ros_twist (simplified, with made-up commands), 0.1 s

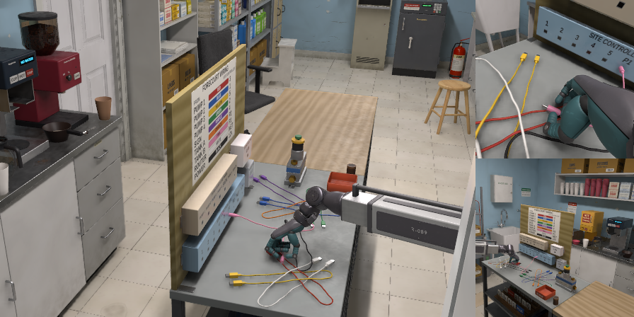R 639 -142 11, -9 32 -94, 99 8 -7, 6, tips 18 30 104, 18 65 105, 6 36 87, -9 32 78, -18 32 70. Base. Camera 385 1385 1028, 24 -89 -40, -96 -27 2

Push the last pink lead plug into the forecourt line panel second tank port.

twist: {linear: {x: -0.003, y: 0.003, z: -0.025}, angular: {x: 0.00, y: 0.00, z: 0.00}}
gripper: {position: 0.006}
thumb: {thumb_x: 0.000, thumb_y: -0.037, thumb_z: 0.017}
index: {index_x: -0.004, index_y: 0.040, index_z: 0.020}
middle: {middle_x: 0.000, middle_y: 0.013, middle_z: 0.019}
ring: {ring_x: 0.000, ring_y: 0.000, ring_z: 0.021}
little: {little_x: -0.007, little_y: 0.009, little_z: 0.018}
cmd_vel: {linear: {x: 0.000, y: 0.000}, angular: {z: 0.00}}
